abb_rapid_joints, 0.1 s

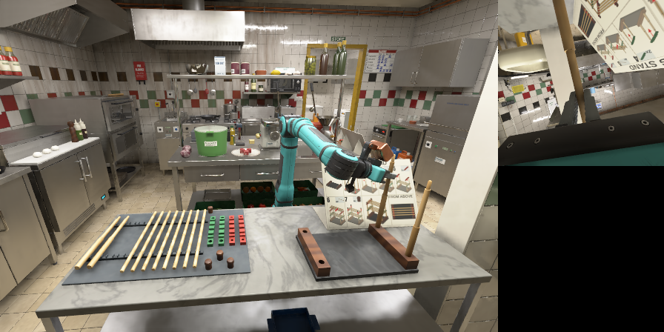R joints 17 0 98 73 95 -100, 670 38 277, 15 95 -27, -99 16 0, 13. Base. Camera 1146 -753 589, -85 40 -34, 42 91 0
MoveAbsJ [16.9,0.4,97.9,73.5,95.1,-100.2], vmax, fine, tool0;
g_MoveTo 12.8;
Set_base [0.0,0.0,0.0];

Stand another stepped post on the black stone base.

MoveAbsJ [16.9,0.5,99.6,73.3,94.6,-102.0], vmax, fine, tool0;
g_MoveTo 6.8;
